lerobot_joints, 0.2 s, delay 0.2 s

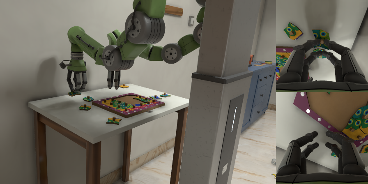R joints -22 -4 46 64 131 134 26, 480 -36 65, -1 0 -100, -60 80 1, 21, tips 19 -18 146, 18 18 146, -18 17 146, -18 -17 146. L joints -4 5 32 71 128 137 -47, 529 166 67, 1 0 -100, 100 1 1, 7, tips 18 11 146, 18 -12 147, -18 -6 145, -18 6 145. Torso joints 715. Base. Camera -404 803 363, 62 -74 -26, -75 -66 7
{"right_j1.pos": -21.9, "right_j2.pos": -4.1, "right_j3.pos": 46.0, "right_j4.pos": 63.5, "right_j5.pos": 130.8, "right_j6.pos": 133.7, "right_j7.pos": 25.6, "right_grip.pos": 16, "right_thumb_x.pos": 18.6, "right_thumb_y.pos": -18.3, "right_thumb_z.pos": 146.3, "right_index_x.pos": 18.4, "right_index_y.pos": 18.3, "right_index_z.pos": 146.4, "right_middle_x.pos": -18.4, "right_middle_y.pos": 17.4, "right_middle_z.pos": 146.2, "right_ring_x.pos": -18.4, "right_ring_y.pos": -17.5, "right_ring_z.pos": 146.2, "left_j1.pos": -4.2, "left_j2.pos": 5.2, "left_j3.pos": 31.6, "left_j4.pos": 71.1, "left_j5.pos": 128.2, "left_j6.pos": 136.8, "left_j7.pos": -47.1, "left_grip.pos": 6, "left_thumb_x.pos": 18.4, "left_thumb_y.pos": 11.3, "left_thumb_z.pos": 146.4, "left_index_x.pos": 18.4, "left_index_y.pos": -11.9, "left_index_z.pos": 147.0, "left_middle_x.pos": -18.4, "left_middle_y.pos": -5.9, "left_middle_z.pos": 145.5, "left_ring_x.pos": -18.4, "left_ring_y.pos": 5.9, "left_ring_z.pos": 145.3, "t1.pos": 714.6, "forward.pos": 0.0, "left.pos": 0.0, "turn_left.pos": 0.0}

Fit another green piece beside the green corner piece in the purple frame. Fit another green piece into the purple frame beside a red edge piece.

{"right_j1.pos": -9.5, "right_j2.pos": 2.1, "right_j3.pos": 46.7, "right_j4.pos": 53.2, "right_j5.pos": 134.5, "right_j6.pos": 127.7, "right_j7.pos": -12.1, "right_grip.pos": 16, "right_thumb_x.pos": 18.6, "right_thumb_y.pos": -18.4, "right_thumb_z.pos": 146.8, "right_index_x.pos": 18.4, "right_index_y.pos": 18.9, "right_index_z.pos": 146.4, "right_middle_x.pos": -18.4, "right_middle_y.pos": 17.1, "right_middle_z.pos": 146.1, "right_ring_x.pos": -18.4, "right_ring_y.pos": -17.1, "right_ring_z.pos": 146.1, "left_j1.pos": -20.0, "left_j2.pos": -4.7, "left_j3.pos": 29.7, "left_j4.pos": 87.2, "left_j5.pos": 121.7, "left_j6.pos": 145.9, "left_j7.pos": 1.4, "left_grip.pos": 0, "left_thumb_x.pos": 18.4, "left_thumb_y.pos": 4.4, "left_thumb_z.pos": 143.9, "left_index_x.pos": 18.4, "left_index_y.pos": -0.1, "left_index_z.pos": 142.1, "left_middle_x.pos": -18.4, "left_middle_y.pos": 0.9, "left_middle_z.pos": 142.5, "left_ring_x.pos": -18.4, "left_ring_y.pos": -0.5, "left_ring_z.pos": 142.4, "t1.pos": 714.6, "forward.pos": 0.1, "left.pos": 0.0, "turn_left.pos": 0.0}
